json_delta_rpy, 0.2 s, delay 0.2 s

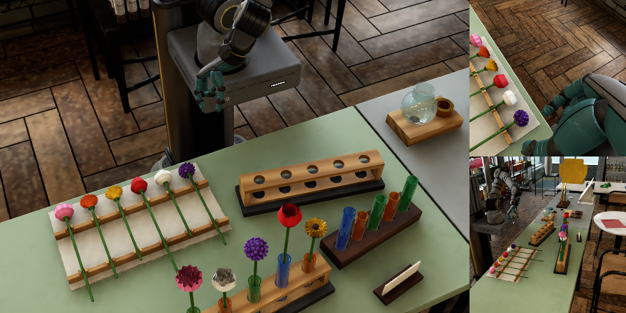R 325 -138 212, 54 -25 -80, -79 -49 -38, 22, tips 13 15 104, 13 63 105, 6 37 62. Base. Camera 1194 -455 1102, -60 26 -75, 40 92 0

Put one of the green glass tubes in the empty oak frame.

{"arm": {"position": {"x": 12.8, "y": -0.5, "z": -6.5}, "rotation": {"roll": 3.8, "pitch": -4.3, "yaw": 3.9}, "grip": 0.25, "thumb": {"thumb_x": -0.9, "thumb_y": -11.3, "thumb_z": 3.2}, "index": {"index_x": -1.7, "index_y": 12.6, "index_z": 4.0}, "middle": {"middle_x": -1.0, "middle_y": 0.0, "middle_z": 0.4}}}
